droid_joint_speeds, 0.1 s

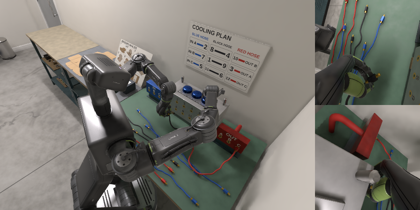R joints 101 6 -109 56 -81 98 -54, 563 -73 147, -16 31 -94, 12 -94 -33, 8, tips 8 35 124, 24 58 127, 0 59 128, -10 43 56, -22 42 50. L joints 98 31 -94 116 -80 91 63, 390 90 152, 50 -17 -85, 78 -33 53, 9, tips 15 -33 124, 24 -59 125, 7 -56 124, -10 -42 56, -22 -42 51. Torso joints 449. Base. Camera -1 -512 922, 33 63 -70, 90 -44 2

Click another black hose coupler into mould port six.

[-0.03, -0.10, 0.00, -0.20, -0.01, 0.02, -0.10, 1.00, 0.000, 0.000, 0.000, 0.000, 0.000, 0.000, 0.000, 0.000, 0.000, 0.000, 0.000, 0.000, 0.000, 0.000, 0.000, 0.00, 0.00, 0.00, -0.01, 0.00, 0.00, -0.01, 1.00, 0.000, 0.000, 0.000, 0.000, 0.000, 0.000, 0.000, 0.000, 0.000, 0.000, 0.000, 0.000, 0.000, 0.000, 0.000, 0.000, 0.000, 0.000, 0.00]
